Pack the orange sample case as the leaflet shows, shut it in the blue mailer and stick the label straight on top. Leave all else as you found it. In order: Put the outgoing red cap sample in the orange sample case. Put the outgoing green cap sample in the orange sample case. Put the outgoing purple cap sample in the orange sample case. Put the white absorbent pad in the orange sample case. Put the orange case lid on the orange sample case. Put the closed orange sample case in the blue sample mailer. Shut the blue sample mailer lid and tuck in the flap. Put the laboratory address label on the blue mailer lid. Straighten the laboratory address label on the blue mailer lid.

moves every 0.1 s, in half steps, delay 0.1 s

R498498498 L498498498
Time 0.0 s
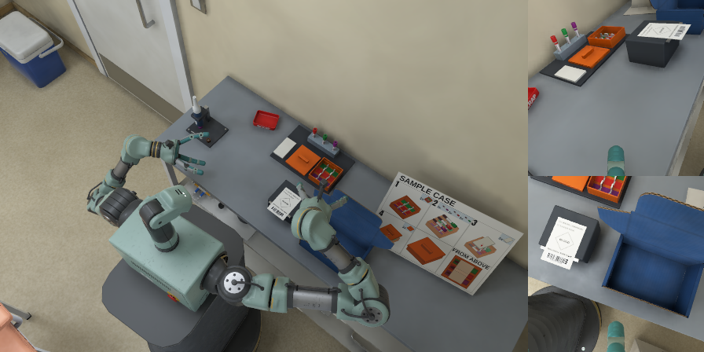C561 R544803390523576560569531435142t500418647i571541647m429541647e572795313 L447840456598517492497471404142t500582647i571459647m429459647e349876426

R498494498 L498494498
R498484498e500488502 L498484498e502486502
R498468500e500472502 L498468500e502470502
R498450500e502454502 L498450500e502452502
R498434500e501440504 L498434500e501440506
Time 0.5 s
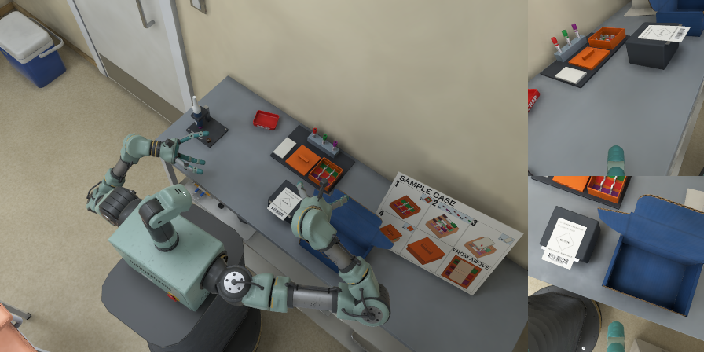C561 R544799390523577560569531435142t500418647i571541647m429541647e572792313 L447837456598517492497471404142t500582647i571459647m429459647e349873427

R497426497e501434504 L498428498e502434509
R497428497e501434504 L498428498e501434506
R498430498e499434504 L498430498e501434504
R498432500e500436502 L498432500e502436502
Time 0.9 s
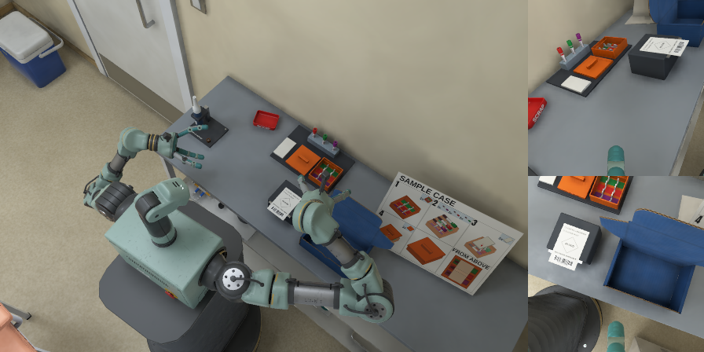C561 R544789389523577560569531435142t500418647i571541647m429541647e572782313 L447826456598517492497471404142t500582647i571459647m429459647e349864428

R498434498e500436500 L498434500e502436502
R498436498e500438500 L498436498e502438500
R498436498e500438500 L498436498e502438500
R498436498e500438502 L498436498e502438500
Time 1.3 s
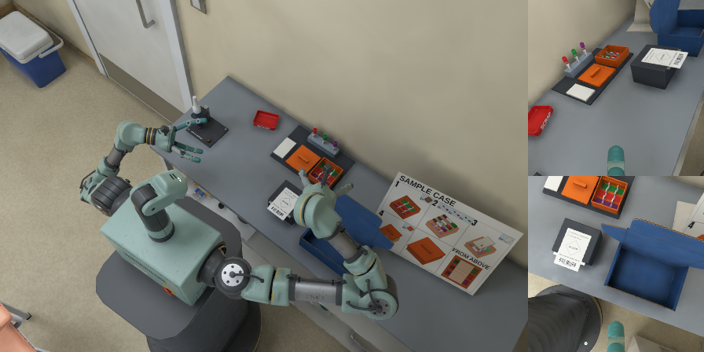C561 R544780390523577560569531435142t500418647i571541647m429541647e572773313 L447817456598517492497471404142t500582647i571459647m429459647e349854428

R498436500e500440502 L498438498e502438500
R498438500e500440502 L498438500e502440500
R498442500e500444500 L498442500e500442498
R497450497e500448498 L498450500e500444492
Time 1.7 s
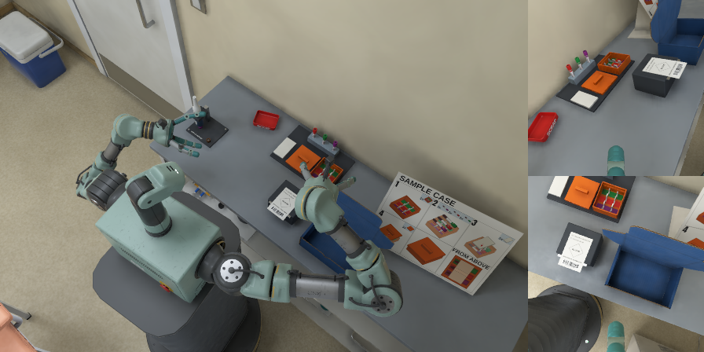C561 R544771390523577560569531435142t500418647i571541647m429541647e572764313 L447808456598517492497471404142t500582647i571459647m429459647e349845428

R497464497e501462496 L498464498e500458490
hold
hold
hold
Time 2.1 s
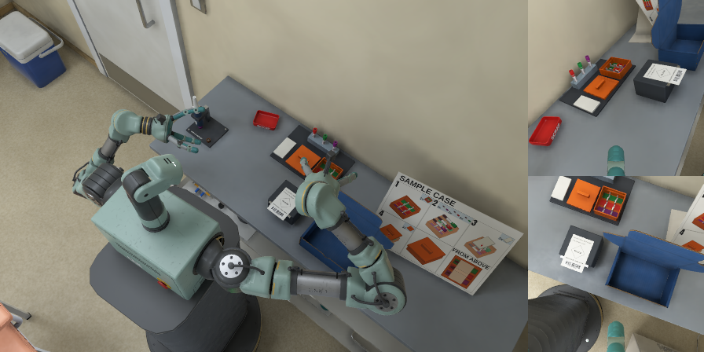C561 R544767390523577560569531435142t500418647i571541647m429541647e572759313 L447804455598517492497471404142t500582647i571459647m429459647e349840426

hold
hold
hold
hold
R498496498 B500501503
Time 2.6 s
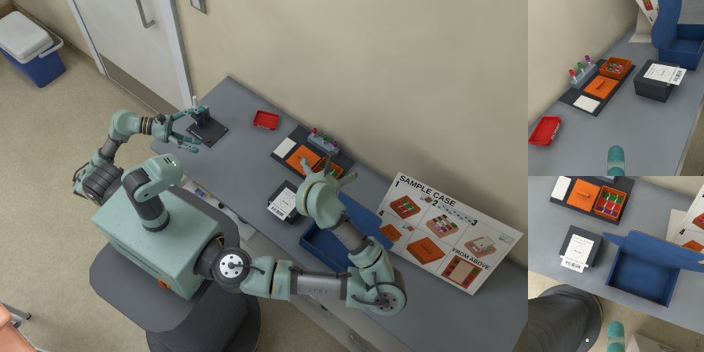C561 R544767390523577560569531435142t500418647i571541647m429541647e572759313 L447804456598517492497471404142t500582647i571459647m429459647e349840426

B501502512
B503505525
B504508540
B505511552
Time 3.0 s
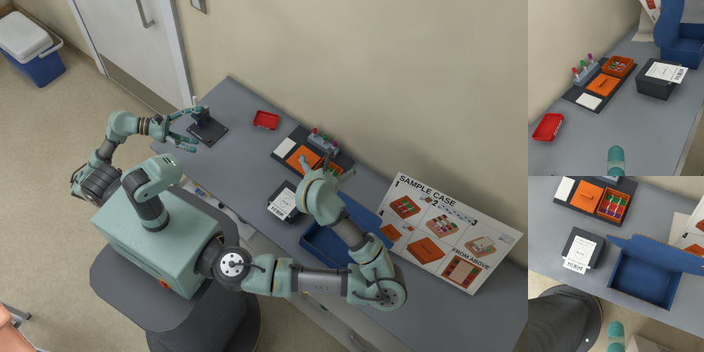C561 R542767395520576561572531438142t500418647i571541647m429541647e573759323 L442804457598517496502471404142t500582647i571459647m429459647e344840423

B506513563
B507514572
B507516578
B507516582
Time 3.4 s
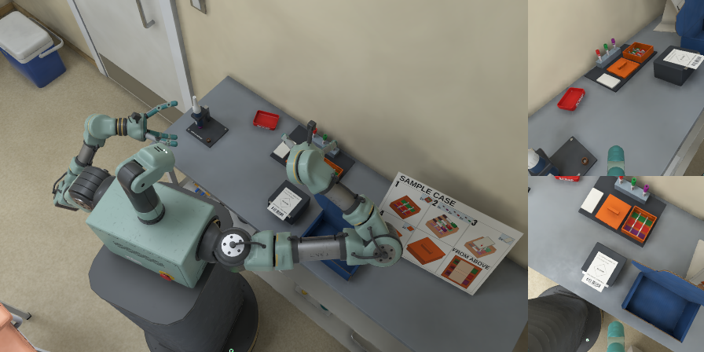C561 R528767419509577564582531451142t500418647i571541647m429541647e572759355 L419804462598517514519471406142t500582647i571459647m429459647e328840410

B507517583
B507516582
B507516578
B506514571
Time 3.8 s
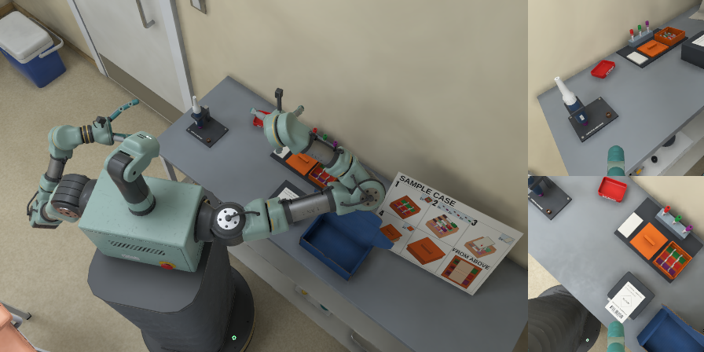C561 R506766445494577564591531471142t500418647i571541647m429541647e564759392 L390804462592517536539471413142t500582647i571459647m429459647e313840391

B505513562
B505510551
B504508539
B502505526
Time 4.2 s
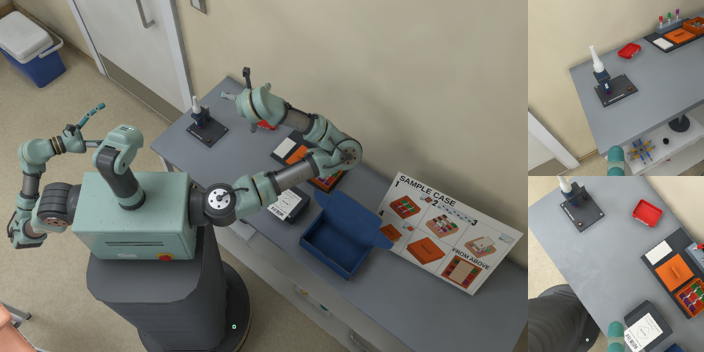C561 R486766460484577562594531486142t500418647i571541647m429541647e553759415 L369804458585517550553471420142t500582647i571459647m429459647e306840377

hold
L503496497
hold
hold
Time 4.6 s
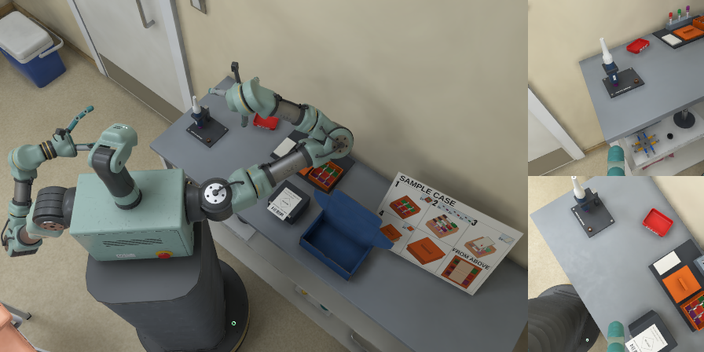C561 R482766462482577562594531489142t500418647i571541647m429541647e552759418 L365804457583517553555471422142t500582647i571459647m429459647e305840374

hold
hold
hold
hold
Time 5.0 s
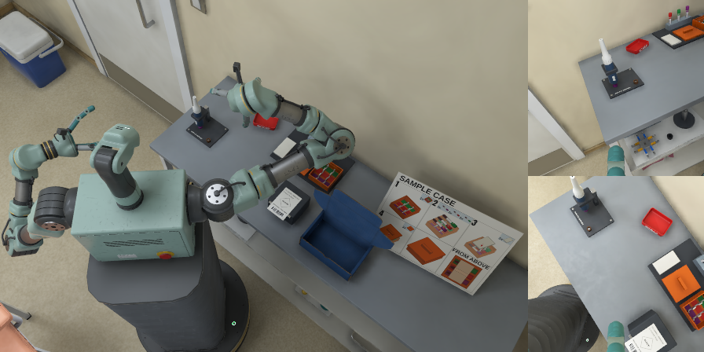C561 R483766462482577562594531489142t500418647i571541647m429541647e552759418 L366804457583517553555471422142t500582647i571459647m429459647e305840375

hold
hold
hold
L500496498
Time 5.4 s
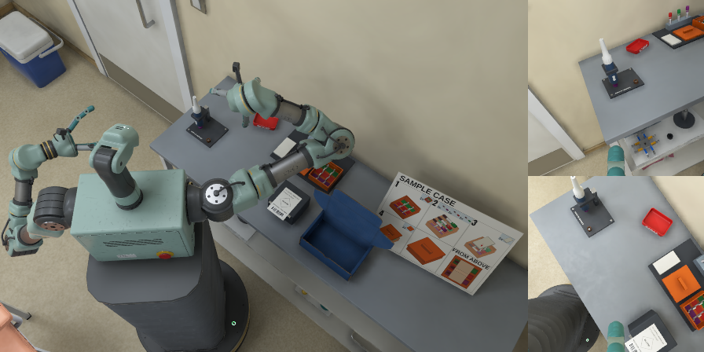C561 R483766462482577562594531489142t500418647i571541647m429541647e552759418 L366804457583517553555471422142t500582647i571459647m429459647e305840374

L504490499501502496500
L510482500502504492500e497496512
L516470502501506486500e495494515
L522458503501508480500e489490520
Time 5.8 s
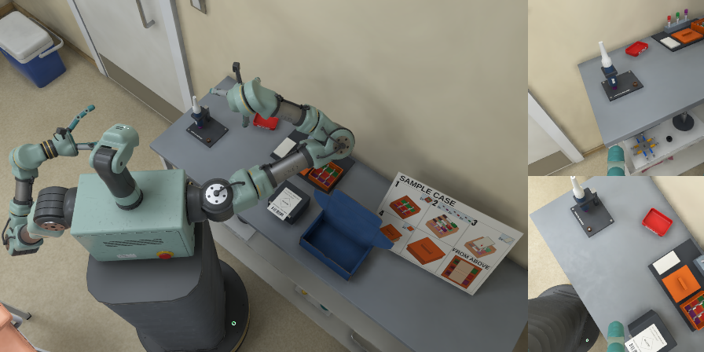C561 R483766462482577562594531489142t500418647i571541647m429541647e552759418 L367802457584514552553470421142t500582647i571459647m429459647e305840376

L528446504502510474500e488488526
L532436505500510465500e489488530
L534426506499512461500e488486534
L533416508494514454500e485482540
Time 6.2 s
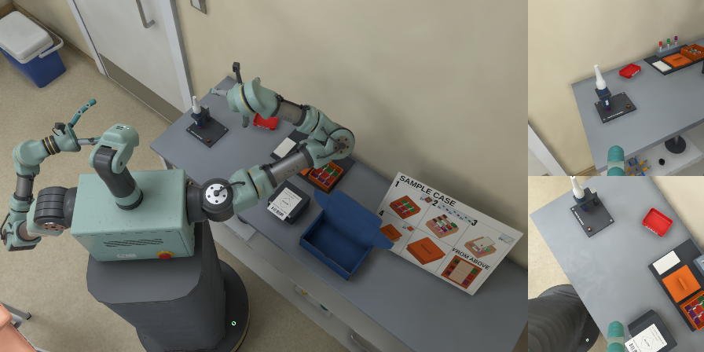C561 R483766462482577562594531489142t500418647i571541647m429541647e552759418 L371793458588501547544462419142t500582647i571459647m429459647e303838379

L531408509491516449500e484478544
L526402514486516444500e483474547
L520400519481514438500e483470549
L512398527474514435500e481468549
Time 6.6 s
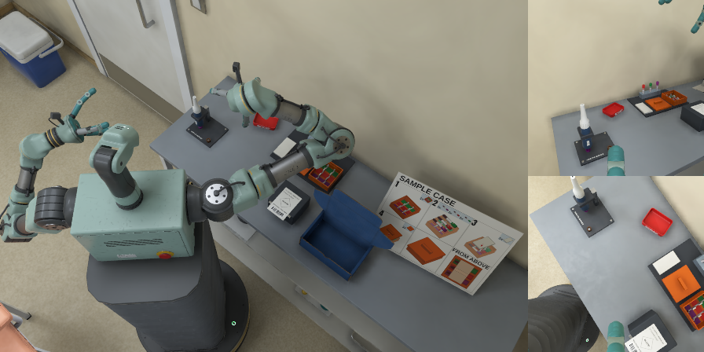C561 R483766462482577562594531489142t500418647i571541647m429541647e552759418 L376779460589480541526448419142t500582647i571459647m429459647e300834386

L504402536466512433500e480466551
L495408548458512431500e480462553
L486420560452508430500e480460551
L479434575444506430500e479456548
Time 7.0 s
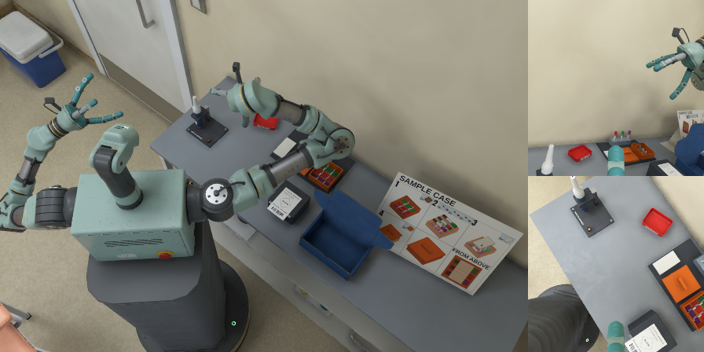C561 R483766462482577562594531489142t500418647i571541647m429541647e552759418 L376765466581458541499429430142t500582647i571459647m429459647e297829393

L469454589437500432500e479454547
L463474600433496435500
L456496611428492438500e479450540
L451520616423486440500e477446538
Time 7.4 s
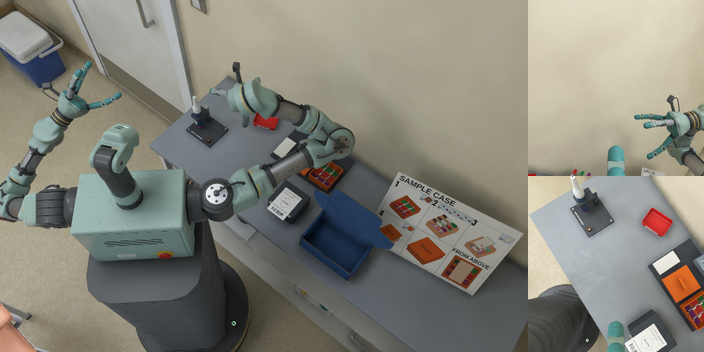C561 R483766462482577562594531489142t500418647i571541647m429541647e552759418 L372759479567450554475416452142t500582647i571459647m429459647e294824398

L447544617417484442500e477444536
L441568616412480445500e476440532
L436586609408478446500e475438529
L429598597408476446500e474436525
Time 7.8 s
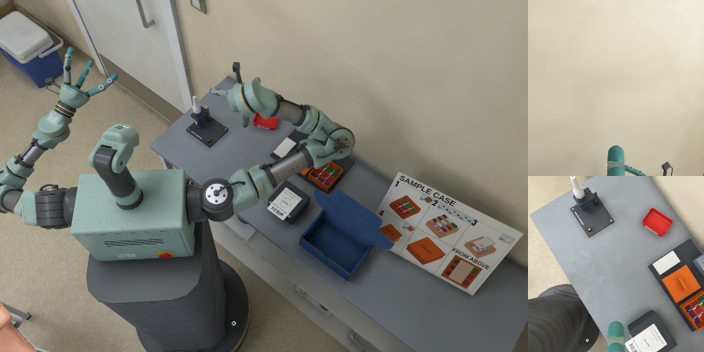C561 R483766462482577562594531489142t500418647i571541647m429541647e552759418 L363767499546463581449415490142t500582647i571459647m429459647e290814404

L424606581410474445500e475436521
L420610564414470446500e476438517
L418608547420468447500e477438513
L415604532427464451500e479442510
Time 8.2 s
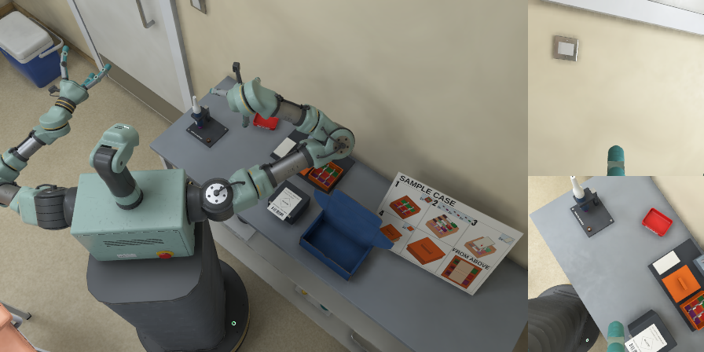C561 R483766462482577562594531489142t500418647i571541647m429541647e552759418 L351784512528493596427434516142t500582647i571459647m429459647e286805406

L416598518434462456500e480446506
L417592506441462462500e485452505
L422582499448462468500e485458503
L428572490455464471500e487464501
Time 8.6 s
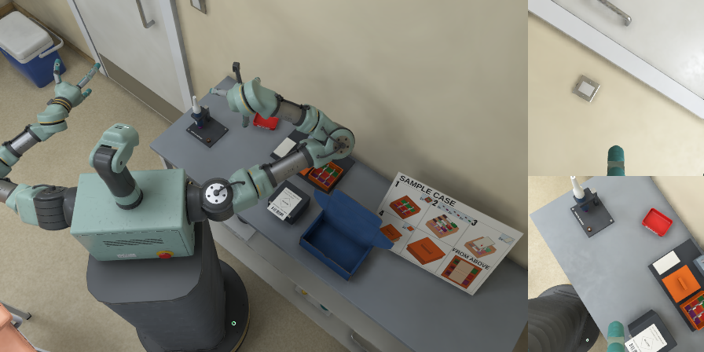C561 R483766462482577562594531489142t500418647i571541647m429541647e552759418 L340798514513517598413455519142t500582647i571459647m429459647e284799407

L438560486462468477500e491470502
L448548484470472481500e492476500
L458536486476478486500
L472524489484484490500
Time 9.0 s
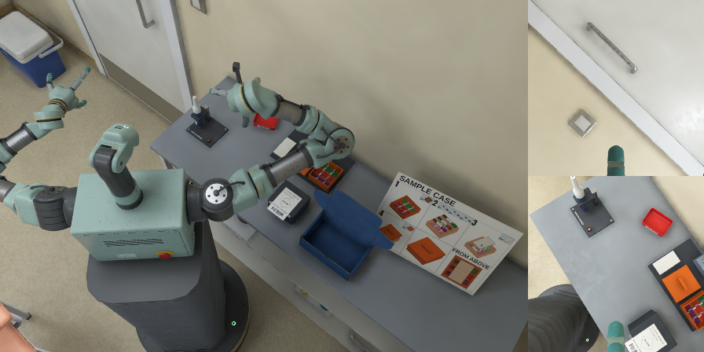C561 R483766462482577562594531489142t500418647i571541647m429541647e552759418 L329808512499536593405470511142t500582647i571459647m429459647e282793406

L483514492
hold
hold
hold
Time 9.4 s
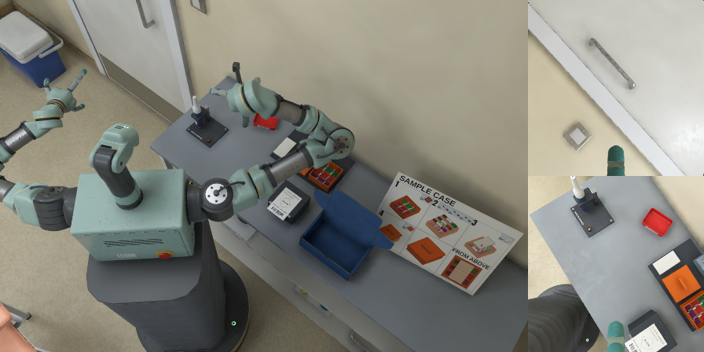C561 R483766462482577562594531489142t500418647i571541647m429541647e552759418 L327810512497541591404473508142t500582647i571459647m429459647e282792406

hold
hold
hold
L501494496
hold
hold
L499494496
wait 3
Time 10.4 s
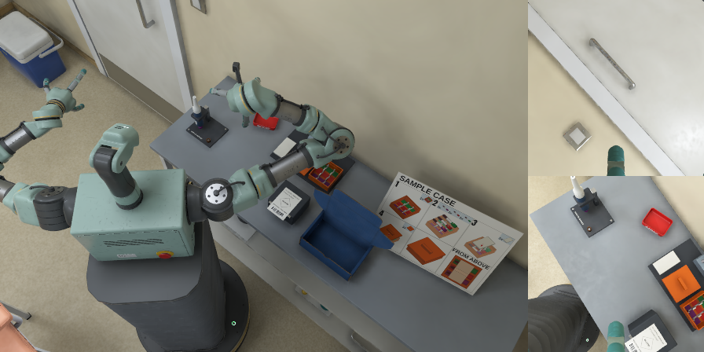C561 R483766462482577562594531489142t500418647i571541647m429541647e552759418 L327810511497540591404473508142t500582647i571459647m429459647e281792406

R517514508497494493500t500503500i497498500m503498500 L505504487493500496500t500497500i497502500m503502500
R537530519493488484500t500512500i490494500m510494500 L511510478487502493500t500488500i490506500m510506500
R560552532489482475500i490494500m510494500 L518518465478502489500t500488500i490506500m510506500
R579568542487476468500t500510500i491495500m509495500 L524522456472504488500t500490500i490505500m510505500
R587580549486474464500t500507499i491495499m509495499 L530526447467504484500t500493500i491505500m509505500
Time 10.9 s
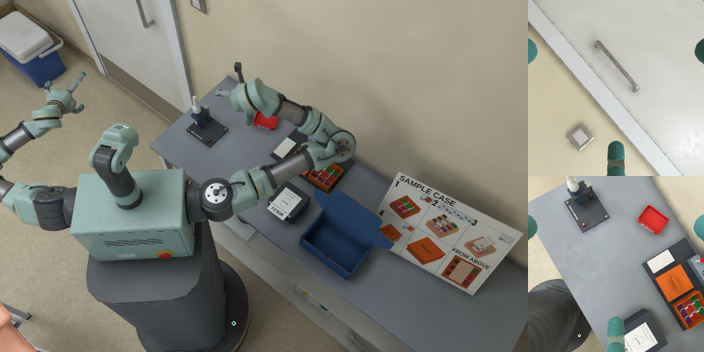C561 R488771465484580558597524494126t500429647i561535647m439535647e554762413 L329812509499546589403477510126t500571647i561465647m439465647e281791405

R593588552486472462500t500506500i491495500m509495500 L534532442463504483500t500494500i490506500m510506500
R593592552487472460500t500505500i491495500m509495500 L535534438461504481500t500495500i491506500m509506500
R591596551485472460500t500506500i490494500m510494500 L535536438459504480500t500494500i491506500m509506500
R589598549485472460500t500507500i490494500m510494500 L533536436458504478500t500493500i490506500m510506500
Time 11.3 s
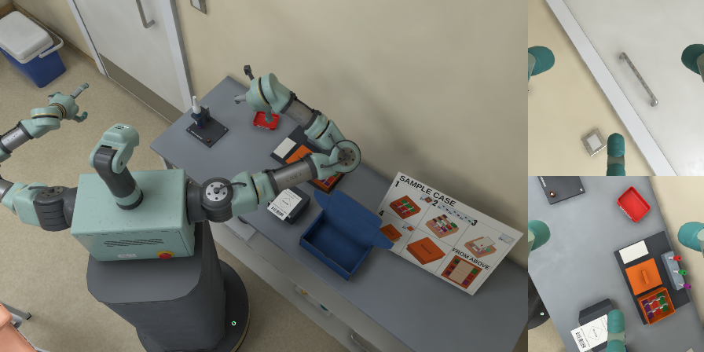C561 R501784473492586550600505507106t500436647i551530647m449530647e557766407 L334817500505562579402488516105t500564647i551471647m449471647e280788405

R587600549484472462500t500508500i490494500m510494500 L533536436457504480500t500492500i490505500m510505500
R585602548486472462500t500508500i490494500m510494500 L533538436457504480500t500492500i490505500m510505500
R586604546486474464500t500508500i490494500m510494500 L533536436457504480500t500492500i490506500m510506500
R584606546486474464500t500508500i489494500m510494500 L535536436458504478500t500492500i490506500m510506500
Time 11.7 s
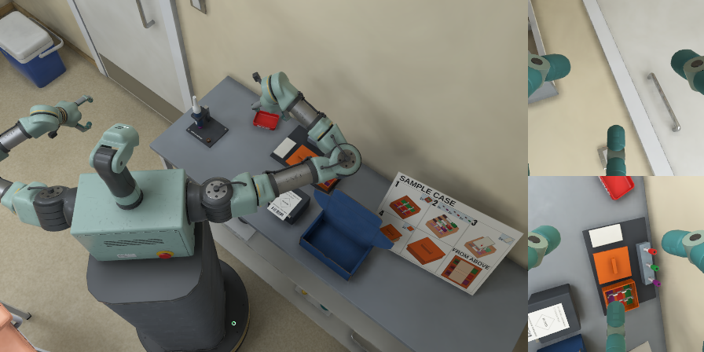C561 R514799481503591542597487521082t500446647i540523647m460523647e557769406 L339823491513576564402502519082t500554647i540477647m460477647e280786405

R582608543488474464500t500508500i489494500m511494500 L533536436458506478500t500492500i489506500m511506500
R578610544488474464500t500511500i489494500m511494500 L535536438460506479500t500489500i489506500m511506500
R577610542487476466500t500512500i490494500m511494500 L532536440459506480500t500488500i489506500m511506500
R575612542487476466500t500512500i495497500m505497500 L532536442461504481500t500488500i495503500m505503500
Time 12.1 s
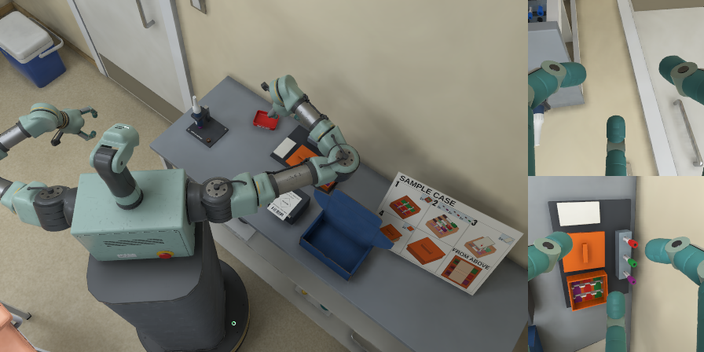C561 R527816488514592537589472535056t500457647i528516647m472516647e557773408 L344829481523586546403516519056t500543647i528484647m472484647e280786405

R575612542487476468500t500512500i496497500m505497500 L529534445463504481500t500487500i495503500m505503500
R571612539489478469500t500512500 L526530448467504484500i499501499m501501499
R568606536488478471500t500506498i490494496m510494496 L525528452469504485500t500493498i489507496m511507496
R560596532490480473500t500503500i499500500m501500500 L522524458472502488500t500496500i499501500m501501500
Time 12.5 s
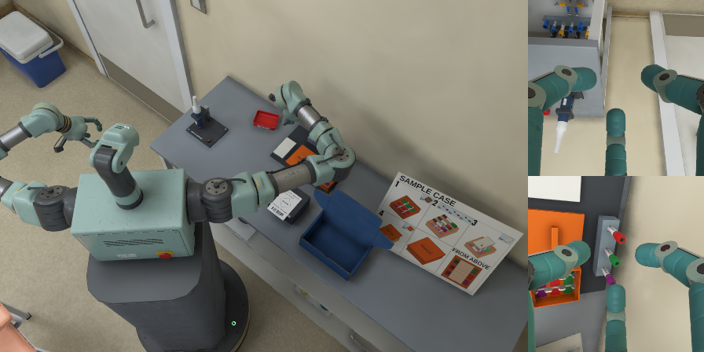C561 R538833494525591533579462548037t500471647i523513647m478513647e555777412 L349835473532590529406528517038t500529647i522487647m478487647e280786406

R553584528491482475500t500506498i493496497m506496497 L519520463476502488500t500493497i493504497m507504497
R544570524494486480500t500513496i487493494m513493494 L515518469480502489500t500485495i486508493m514508493
R535556518496488483500t500500501i501501500m499501500 L512514474483502492500t500499500i503498501m497498501
R522536511t500497502i506504503m494504503 L508510481489502493500
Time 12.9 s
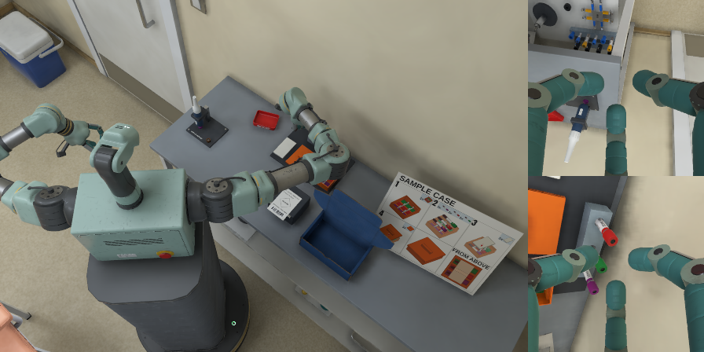C561 R547846499533589531569455556016t500480644i512507643m488507643e553782415 L352838467538591517408536514014t500518643i512493642m488494642e280787406

Rt500494503
Rm494503502
R500500498 Lt500501501
hold
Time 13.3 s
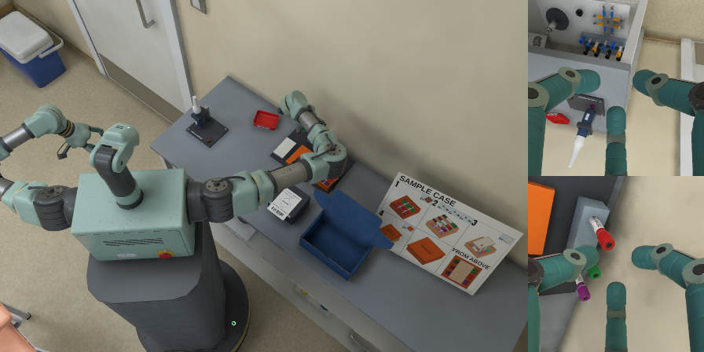C561 R549849500535588531566453559033t500475647i521512647m479512647e552783416 L353839466540591514409538513033t500525646i521488646m479488646e280787406

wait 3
R499496496
R497494495 L498500498
hold
hold
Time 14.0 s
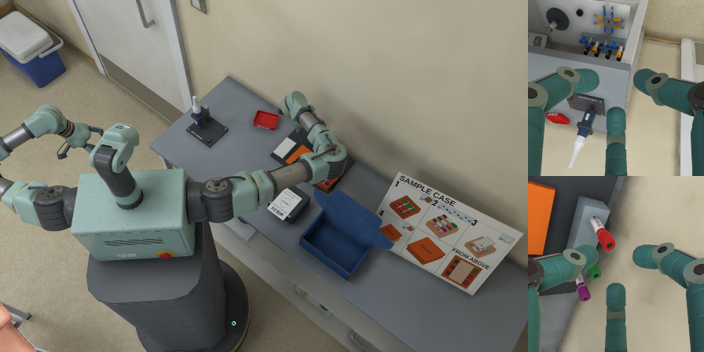C561 R549849500535588531566453559034t500475647i521512647m479512646e552783416 L353839466540591514409538513033t500525647i521488646m479488646e280788406

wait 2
R510518502500502500500
R521540505
R529560509500504500500
R529564509500504500500
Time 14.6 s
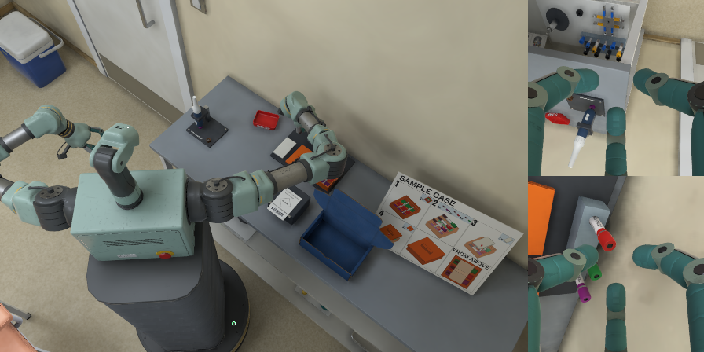C561 R550852500535588531566453558034t500475647i521512647m479512646e551785417 L353840466540591514409538513033t500525647i521488646m479488646e280788406

R523560507
R516552504
R508536502
hold
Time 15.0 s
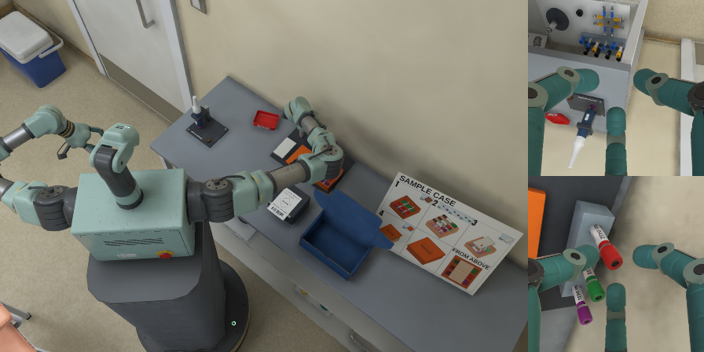C561 R554861502536588530567453557034t500475647i521512647m479512646e550788418 L353840466540591514409538513033t500525647i521488646m479488646e280788406

hold
hold
hold
Rt500505500i496497500m503498500
Rt500511500i495497500m509495500
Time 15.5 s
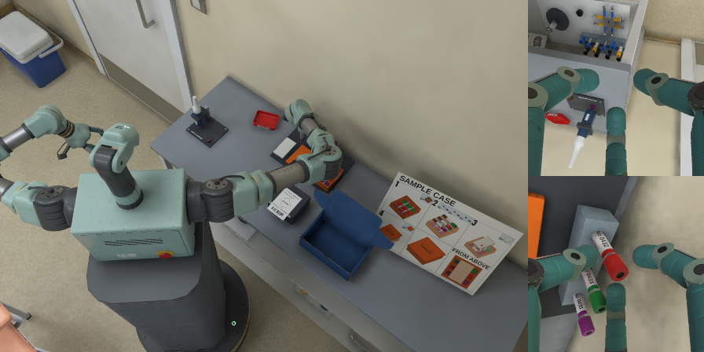C561 R554863502536588530567453557034t500475647i521512647m479512646e550789418 L353840466540591514409538513033t500525647i521488646m479488646e280788406

Rt500506500
Rt500506500i495497500m504498500
Rt500501499i498499499
Rt500505498i494497497m504498498
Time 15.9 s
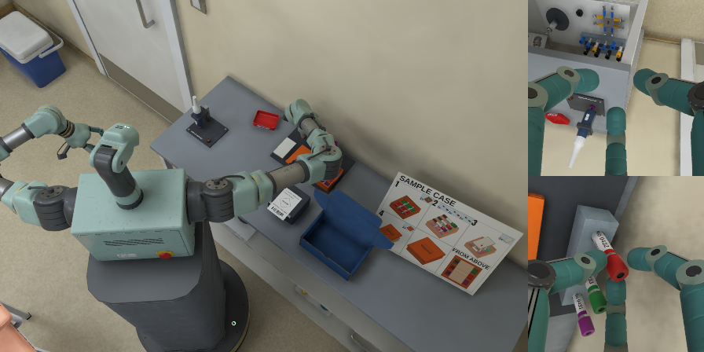C561 R554863502536588530567453557018t500483647i516509647m486508647e550789418 L353840466540591514409538513033t500525647i521488646m479488646e280788406

Rt500502500i497498500m502499500
Rt500504499i495497498m505497498
Rt500507497i490494495m509494495
Rt500510495i487492492m513492492
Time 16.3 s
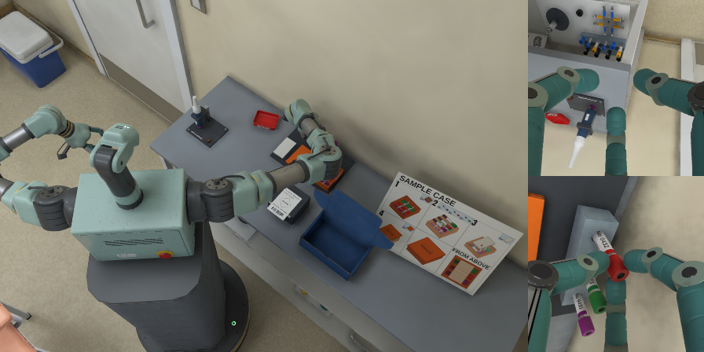C561 R554863502536588530567453557015t500485646i513508646m487508647e550789418 L353840466540591514409538513033t500525647i521488646m479488646e280788406

R498492498i488494493m512493493
R498470498i488494494
R497444495502502502500
R486426480502512511500i488493493
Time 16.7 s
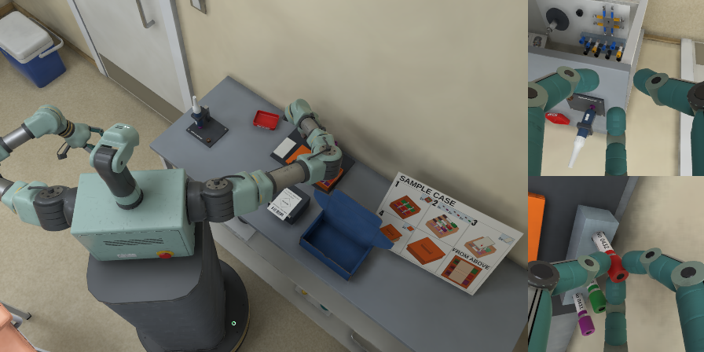C561 R554862502536588530567453557012t500486646i513507646m487507646e550788418 L353840466540591514409538513033t500525647i521488646m479488646e280788406

R474426461501524523500
R471444436500540537500
R480468416499552551500
R505490405498562561500
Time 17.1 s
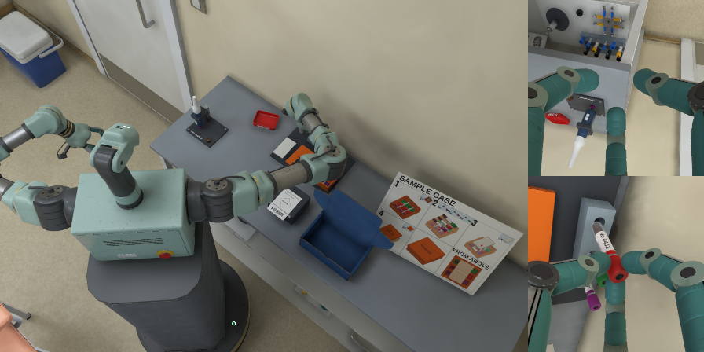C561 R551852496529592527579461548012t500486646i512507645m487507646e554783413 L353840466540591514409538513033t500525647i521488646m479488646e280788406

R531506398499566566500
R550512398499568567500
R562514399499568567500
R566514400499568567500
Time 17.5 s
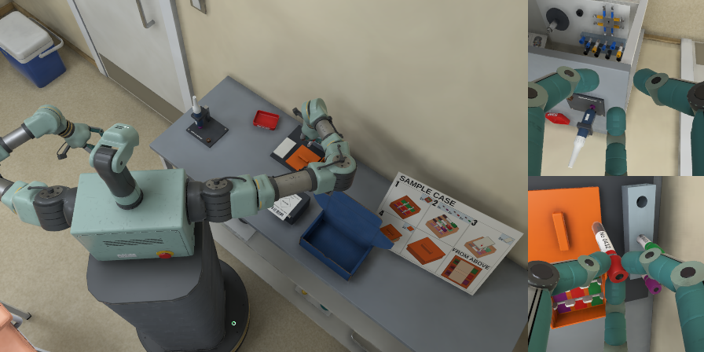C561 R554854482505598520598491519012t500486646i512507645m487507646e559778399 L353840466540591514409538513033t500525647i521488646m479488646e280788406

R566516400501568568500
R566516400501570566500
R564516400501570566500
R562516406501570566500
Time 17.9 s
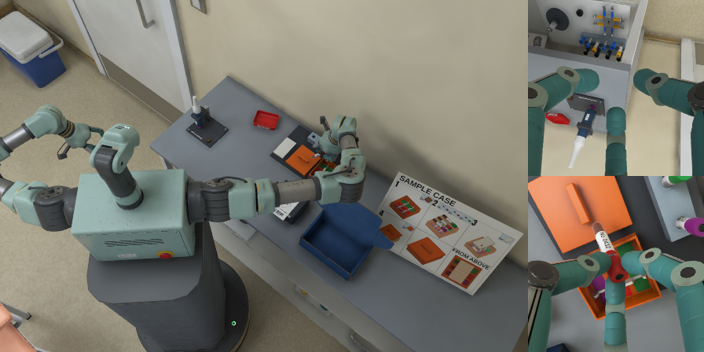C561 R563857467479595523596525484012t500486646i512507645m487507646e561773388 L353840466540591514409538513033t500525647i521488646m479488646e280788406

R556518414500566564500
R542520440502560556500
R526520465502550548500
R511516486503534531500 L498498498
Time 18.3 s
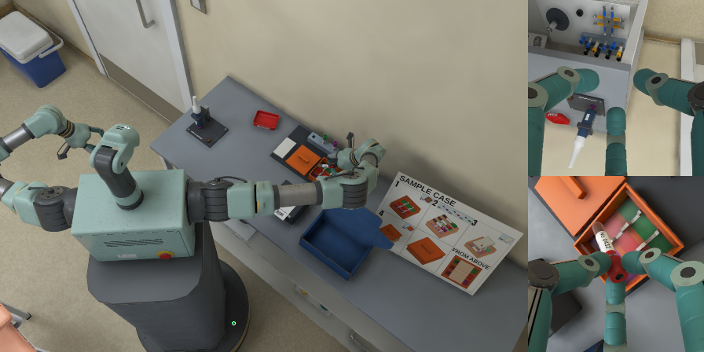C561 R570860455460585533573552456012t500486646i512507645m487507646e562772386 L353840466540591514409538513033t500525647i521488646m479488646e280788406

R501508494502520519500
Rt500509495i489494494m512495494
R497498497
hold
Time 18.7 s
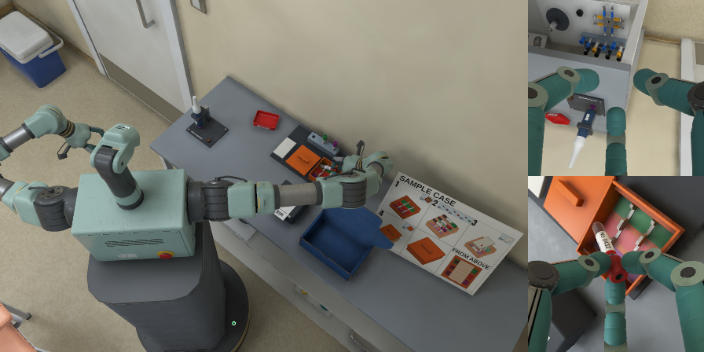C561 R571862454455580538562560448012t500487646i512507645m488507646e562774386 L353840466540591514409538513033t500525647i521488646m479488646e280788406

hold
R496518499499498504500
R492538500499494506500
R489552504
